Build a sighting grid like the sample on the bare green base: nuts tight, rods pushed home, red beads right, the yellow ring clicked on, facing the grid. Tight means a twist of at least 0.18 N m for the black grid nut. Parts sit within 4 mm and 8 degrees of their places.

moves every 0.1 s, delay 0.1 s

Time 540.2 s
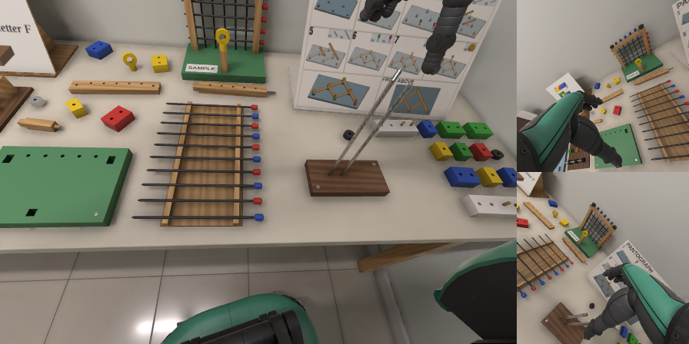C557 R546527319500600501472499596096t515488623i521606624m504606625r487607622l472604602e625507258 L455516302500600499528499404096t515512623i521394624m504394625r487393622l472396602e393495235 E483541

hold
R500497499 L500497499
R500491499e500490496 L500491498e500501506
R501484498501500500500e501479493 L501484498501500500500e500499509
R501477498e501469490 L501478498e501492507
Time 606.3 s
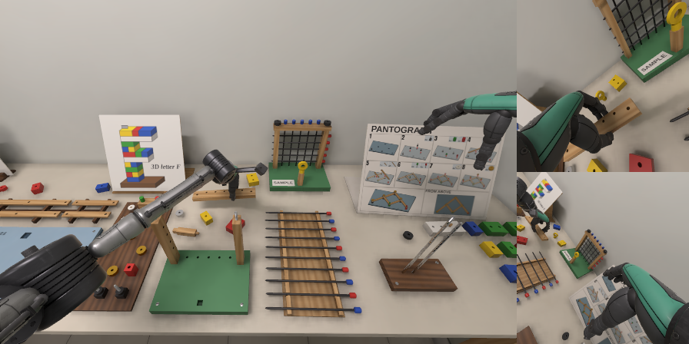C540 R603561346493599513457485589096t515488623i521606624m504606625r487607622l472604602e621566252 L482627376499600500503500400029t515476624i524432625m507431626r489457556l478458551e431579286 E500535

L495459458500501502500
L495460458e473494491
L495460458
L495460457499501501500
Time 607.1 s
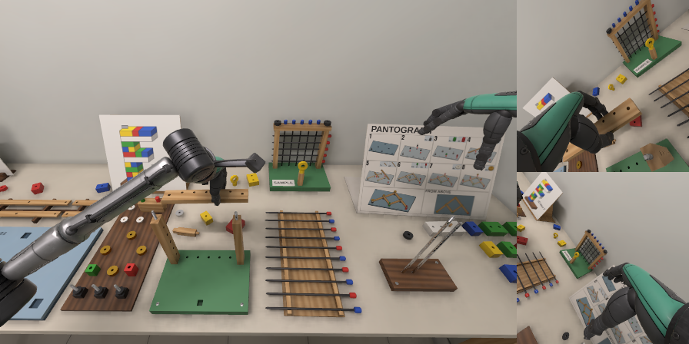C540 R603561346493599513457485589096t515488623i521606624m504606625r487607622l472604602e621566252 L478594342496600502501502400029t515476624i524432625m507431626r489457556l478458551e411576278 E500535

L495464461
L496480472499500501500e494493501
L498496484e495497498
L499504492
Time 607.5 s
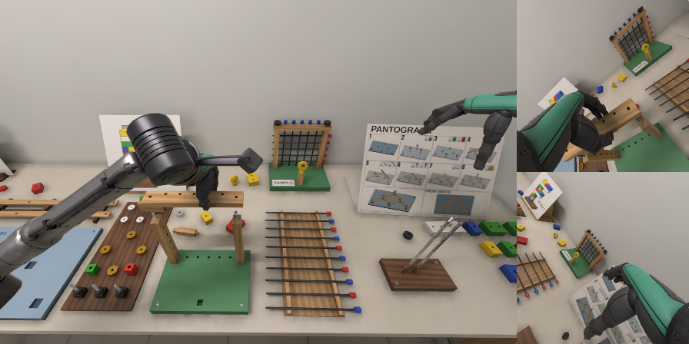C540 R603561346493599513457485589096t515488623i521606624m504606625r487607622l472604602e621566252 L477583329495600503500503400029t515476624i524432625m507431626r489457556l478458551e407573277 E500535

L499504495499500501500
hold
L500501498
hold
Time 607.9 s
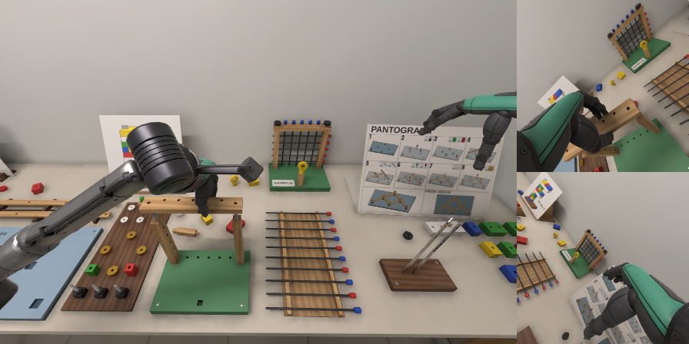C540 R603561346493599513457485589096t515488623i521606624m504606625r487607622l472604602e621566252 L477585327494600502500502400029t515476624i524432625m507431626r489457556l478458551e407574276 E500535

L500500499
hold
Lt502486497m499508497
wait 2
L500501500
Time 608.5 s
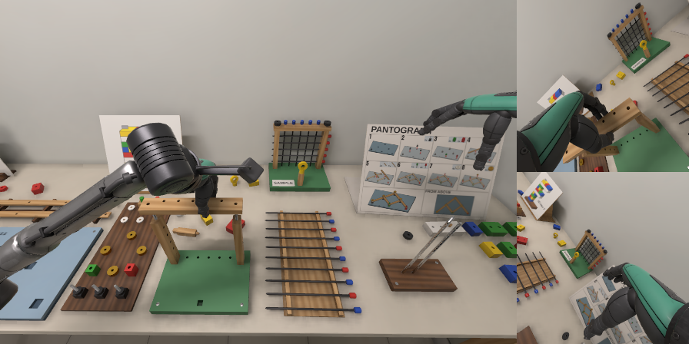C540 R603561346493599513457485589096t515488623i521606624m504606625r487607622l472604602e621566252 L477585327494600502500502400029t516476624i524432625m506432625r489457556l478458551e407574276 E500535

L500502500
L499504500
L499506500499501500500
L499506500
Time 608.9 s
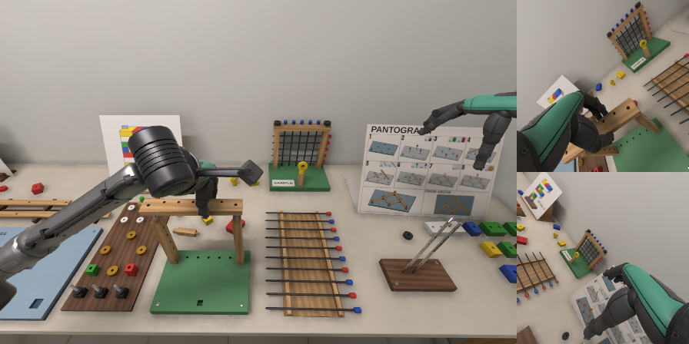C540 R603561346493599513457485589096t515488623i521606624m504606625r487607622l472604602e621566252 L476586327494600501500501400029t516476625i524432625m506432625r489457556l478458551e406574276 E500535

L499504500
L500502500
L500502500
L500502500
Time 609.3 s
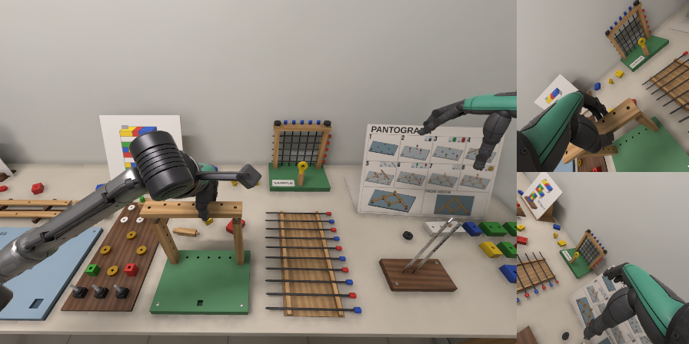C540 R603561346493599513457485589096t515488623i521606624m504606625r487607622l472604602e621566252 L476588327494600501499501400029t516476625i524432625m506432625r489457556l478458551e406575275 E500535

L500503500
L500502499t500485496i500507498
L500502499
hold
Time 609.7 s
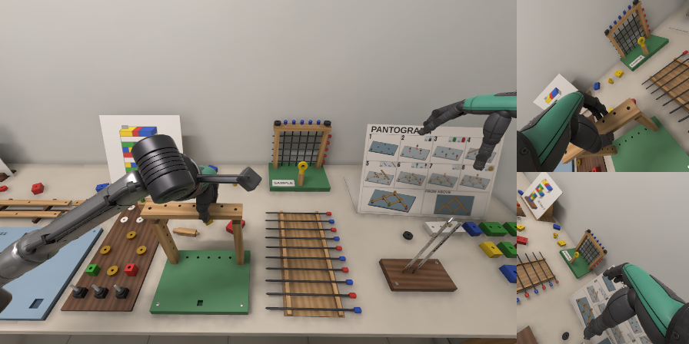C540 R603561346493599513457485589096t515488623i521606624m504606625r487607622l472604602e621566252 L476589327494600501499501400029t516476624i524432625m506432625r489457556l478458551e405575274 E500535

L500500500
hold
hold
L500505500
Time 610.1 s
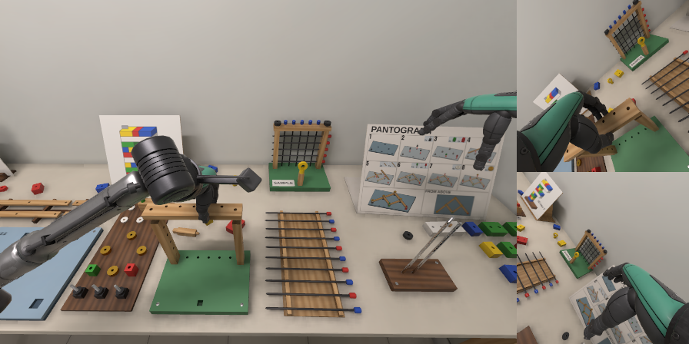C540 R603561346493599513457485589096t515488623i521606624m504606625r487607622l472604602e621566252 L476590327494600501499501400029t515476624i524432625m506432625r489457556l478458551e405575274 E500535

L500510500
L500511500
L500508500
L500506500
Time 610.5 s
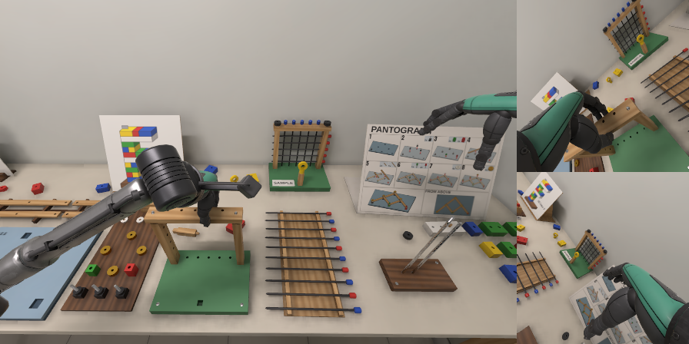C540 R603561346493599513457485589096t515488623i521606624m504606625r487607622l472604602e621566252 L476593327494600501499501400029t515476624i524432625m506432625r489457556l478458551e405576273 E500535

L500505499
L500503499
L500502500
hold
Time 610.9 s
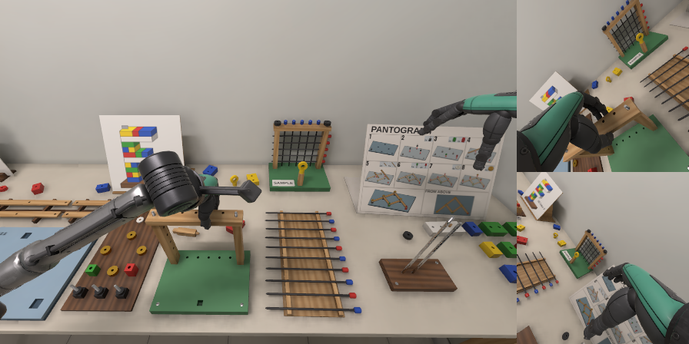C540 R603561346493599513457485589096t515488623i521606624m504606625r487607622l472604602e621566252 L476595327494600501499501400029t515476624i524432625m506432625r489457556l478458551e404577272 E500535

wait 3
Ri501500500r500492501l500499501
Ri502500500m501500500r500462496l502480507
Rm502500500r502437471l505448499
Ri502500500m502500500r502445450l507437472
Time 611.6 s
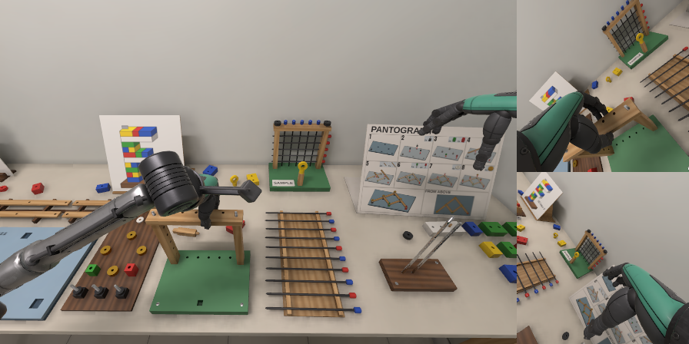C540 R603561346493599513457485589096t515488623i522605624m504606625r487583622l473594607e621566252 L476595327494600501499501400029t515476624i524432625m506432625r489457556l478458551e404577272 E500535

Rr502471453l505456452
Rr501494474
Rl500500480
Rr501500498
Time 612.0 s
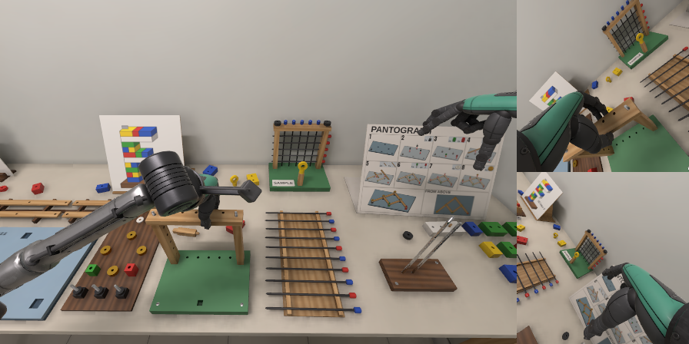C540 R603561346493599513457485589096t515488623i524605624m506606625r490540571l478538563e621566252 L476595327494600501499501400029t515476624i524432625m506432625r489457556l478458551e404577272 E500535

R502507500500499500500t500505501i500492501m500494500r500500495l501500498 Lt501493499i499503500m500504499
R505520501499497499500t500511501i500486501m500489500 L500499499t500499500i500501500m500501500
R508534502498494499500t500511501i500486501m500488500 Lt500501500i500499500m500499500
R510544503498492498500t500513500i500489500m500488500 L500499500t500501500i500498500m500498500
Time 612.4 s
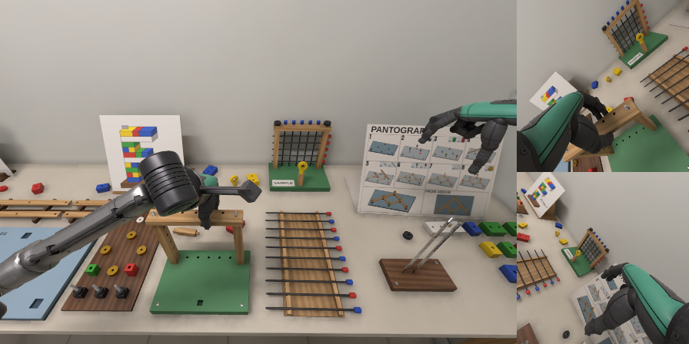C540 R604566346494599512454486588086t515495624i524595626m506599625r490540566l479539560e621567251 L476595327494600501499501400031t515477625i524431625m506431626r489457556l478458551e405577272 E500535

R512550502498491498500t500512500i500489500m500488500 L500493500t500502500i500497500m500497500
R513552502498491498500t500513500i500489500m500488500 L500482500t500502500i500497500m500497500
R513553502498491498500t500513500i500489500m500488500 L496471502501502499500t500506500i500494500m500493500r500502503l500501502
R513553503498491498500t500511500i500495500m500489500 L486463508502506498500r501503504l501502505
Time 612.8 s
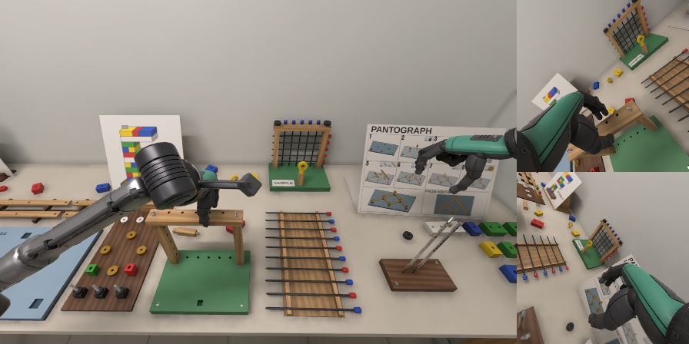C540 R609587347495600508443490582058t515510624i524581626m506584625r490540566l479539560e619572249 L476590327494600501499501400036t515479625i524428625m506428626r489457556l478458551e405576273 E500535

R513552503498491497500t500503500i500495500m500495500 L475461513502509498500i500496500r500502506l500501504
R512552502498491497500t500502500m500496500 L467461515503511498500t500501500l500501502
R513552502498492497500t500498500i500499500m500499500 L460467516503512498500r500500502l500500502
R513552502497492498500t500508499i500496499m500495499r500501499l500501499 L454476515503512498500r500500502
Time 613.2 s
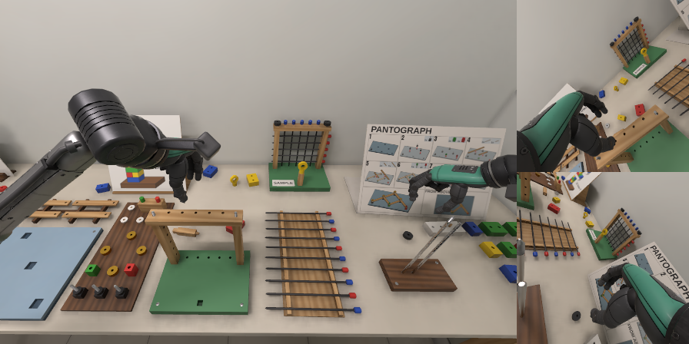C540 R615609348497600505433495574044t515516624i524575626m506576625r490540566l479539560e616576250 L466575332497600505486505401046t515484625i524423625m506423626r490460562l478460555e399570272 E500535

R513551502498492498500t500501500i500499500m500499500r500501500l500501500 L449485514503510498500r500500502e466480463
R511550502498492498500t500505499i500496499m500497499 L447493513503509498500r500500502l501500502
R508543502499495498500t500499500i500501500m500501500 L446498511502508498500r500500502
R504532501 L446502510502507498500r500500502
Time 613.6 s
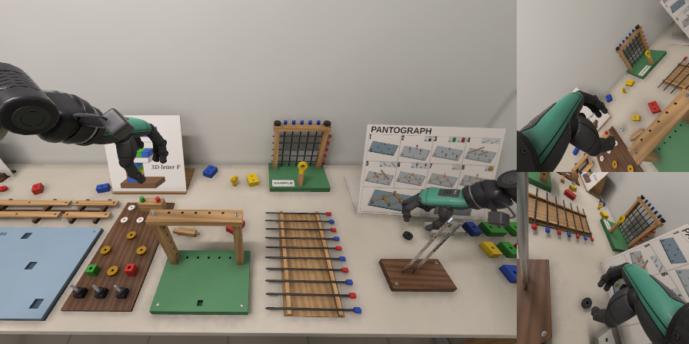C540 R620630349499600501425499566038t515520624i524573625m506573625r490541566l479540560e611578257 L445569338501600509472509405046t515484625i524423625m506422626r490460564l478460558e386562258 E500535

R502521500500499499500 L445504509502506499500l500500501
R501511500 L445506509502506499500l500500501
R501505500 L446507508502506499500
L447508508502506499500
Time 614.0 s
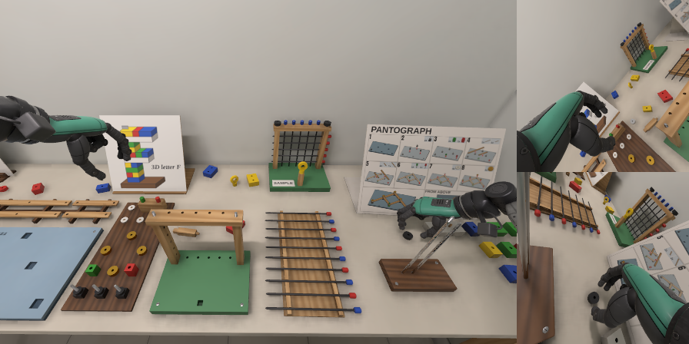C540 R620638349500600501424499565039t515519624i524574625m506574625r490541566l479540560e608579261 L423571342504599512463512408046t515484625i524423625m506422626r490460566l478460559e378553243 E500535

R500501500 L453507507501505499500
L461505506501504499500
L475503504501503500500
L488502502
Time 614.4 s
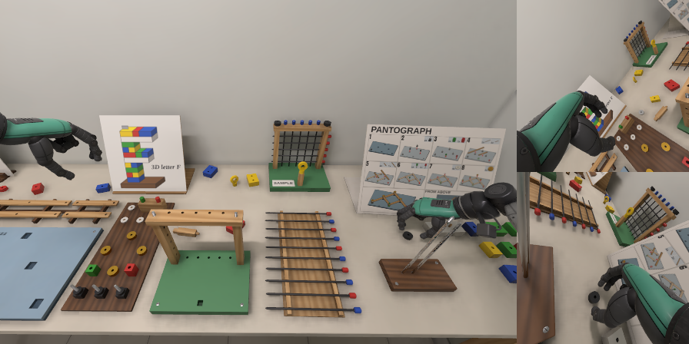C540 R620639349500600501424500565040t515519624i524574625m506574625r490541566l479540560e608579261 L405574345507599513458515411046t515484625i524423625m506422626r490460566l478460559e376550238 E500535

hold
hold
hold
R498502499500501499500
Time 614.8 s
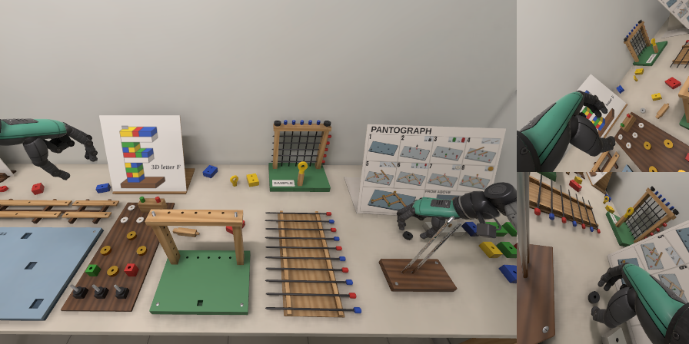C540 R620639349500600501424500565040t515519624i524574625m506574625r490541566l479540560e608579261 L403574345507599514457515411046t515484625i524423625m506422626r490460566l478460559e377551238 E500535

R497505499
R497508499
R499509500
R500510500
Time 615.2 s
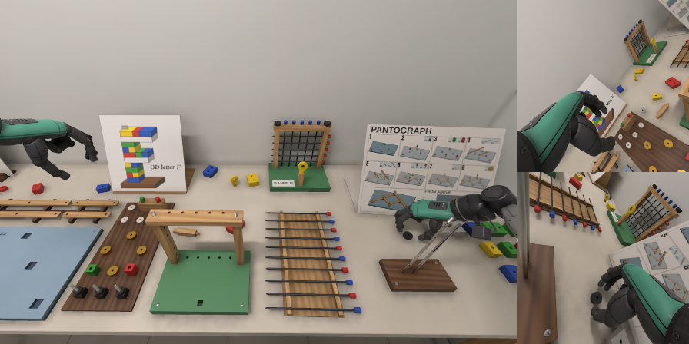C540 R620641349501600501425500566040t515519624i524574625m506574625r490541566l479540560e608580260 L403574345506599514457515411046t515484625i524423625m506422626r490460566l478460559e377551238 E500535

R500509500
R500506500
R500503500
hold
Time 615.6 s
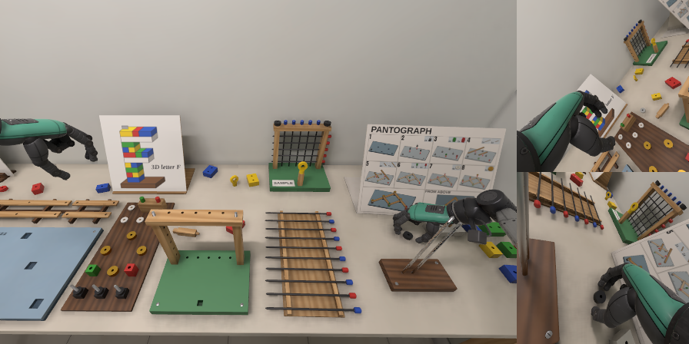C540 R620644349501600501425500566040t515519624i524574625m506574625r490541566l479540560e607581261 L403574345506599514457515411046t515484625i524423625m506422626r490460566l478460559e377551238 E500535

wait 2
Rt500504500i500496500m500496500
hold
Ri500496500m500496500
Rt500503500i500496500m500496500
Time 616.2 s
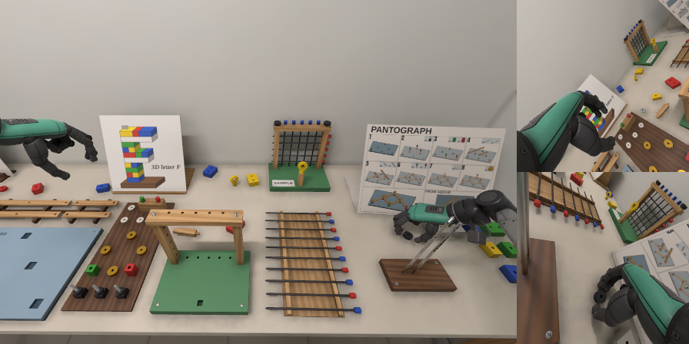C540 R620644349501600501425500566032t515523624i524570625m506570625r490541566l479540560e606581261 L403574345506599514457515411046t515484625i524423625m506422626r490460566l478460559e377551238 E500535

Rt500503500i500496500m500496500
Ri500496500m500496500
Rt500503500i500496500m500496500
Rt500503500i500496500m500496500
Ri500496500m500496500
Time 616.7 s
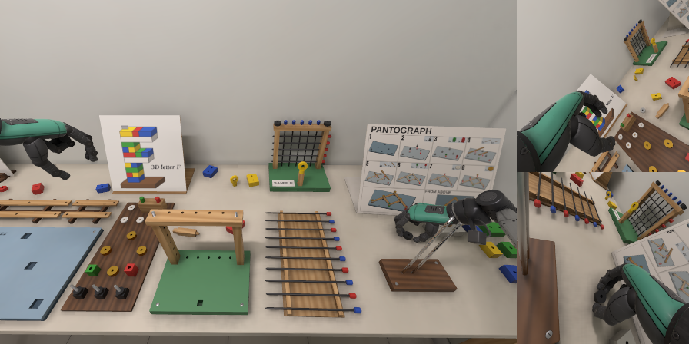C540 R620644349501600501425500566025t515526624i524566625m506566625r490541566l479540560e606581261 L403574345506599514457515411046t515484625i524423625m506422626r490460566l478460559e377551238 E500535

Rt500503500i500496500m500496500
Rt500499500i500495500m500496500
Rt500503500i500499500m500499500
Rt500510498i499497499m500498499r500500498l500500498
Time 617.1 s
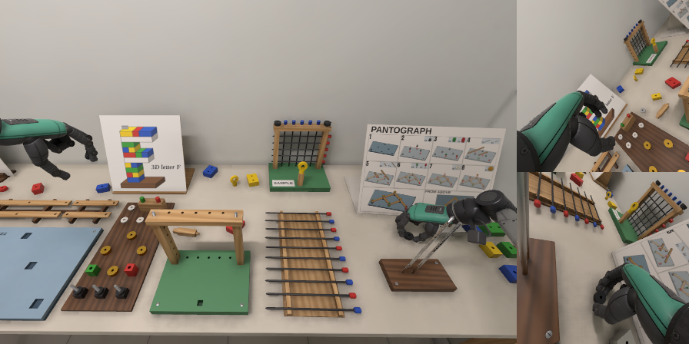C540 R620644349501600501425500566021t515526624i524561626m506561625r490541566l479540560e606581261 L403574345506599514457515411046t515484625i524423625m506422626r490460566l478460559e377551238 E500535

Rt501518495i499495498m500496497r500500497
R500498500t501517495i499493497m500494497l501500497
R500495500t502517495i499490497m500491497r500500497
R500490500i498490497r500500497l501501498
